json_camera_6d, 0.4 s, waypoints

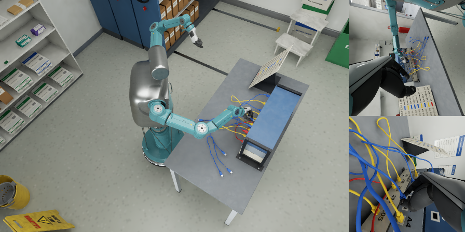R 561 19 1800, 57 68 46, 57 -73 38, 2, tips 15 35 123, 16 59 124, 7 45 62. L 207 -549 1880, 71 34 62, -5 -85 52, 15, tips 15 -26 124, 15 -68 125, 6 -44 74. Base. Camera 2526, -9 -52 -85
{"right": {"position": [0.561, 0.019, 1.800], "rotation": [-0.595, -0.044, 0.802, 0.566, -0.731, 0.380], "gripper": 0.002, "thumb": [0.015, 0.035, 0.123], "index": [0.016, 0.059, 0.124], "middle": [0.007, 0.045, 0.062]}, "left": {"position": [0.207, -0.549, 1.880], "rotation": [-0.705, 0.398, 0.587, -0.048, -0.853, 0.520], "gripper": 0.015, "thumb": [0.015, -0.026, 0.124], "index": [0.015, -0.068, 0.125], "middle": [0.006, -0.044, 0.074]}, "base": [0.000, 0.000, 0.000]}

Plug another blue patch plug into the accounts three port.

{"right": {"position": [0.564, 0.022, 1.800], "rotation": [-0.589, -0.054, 0.807, 0.573, -0.732, 0.369], "gripper": 0.000, "thumb": [0.018, 0.059, 0.114], "index": [0.020, 0.035, 0.114], "middle": [0.006, 0.044, 0.063]}, "left": {"position": [0.208, -0.549, 1.881], "rotation": [-0.705, 0.398, 0.587, -0.048, -0.853, 0.520], "gripper": 0.015, "thumb": [0.015, -0.026, 0.124], "index": [0.015, -0.069, 0.126], "middle": [0.006, -0.044, 0.074]}, "base": [0.001, 0.000, 0.000]}
